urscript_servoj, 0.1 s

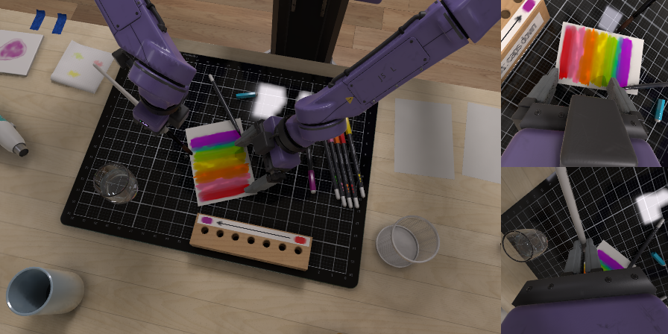R joints 130 27 44 94 -33 -98 4, 521 -214 862, -5 -28 -96, -96 29 -4, 10. L joints 126 10 36 99 -15 -13 -36, 540 -36 788, 27 -56 -79, -90 -43 0, 94. Torso joints 600. Base. Camera 791 46 1499, -33 -10 -94, -24 97 -2
servoj([2.2772, 0.4701, 0.7670, 1.6366, -0.5819, -1.7037, 0.0729]) # right
rq_move(228) # right
servoj([2.1956, 0.1749, 0.6334, 1.7307, -0.2550, -0.2241, -0.6221]) # left
rq_move(0) # left
set_torso([0.600])
set_base([0.000, 0.000, 0.0000])

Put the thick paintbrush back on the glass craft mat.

servoj([2.3606, 0.5815, 0.7401, 1.7527, -0.6234, -1.5939, 0.1747]) # right
rq_move(254) # right
servoj([2.3459, 0.1255, 0.6306, 1.8093, -0.2015, -0.2869, -0.5331]) # left
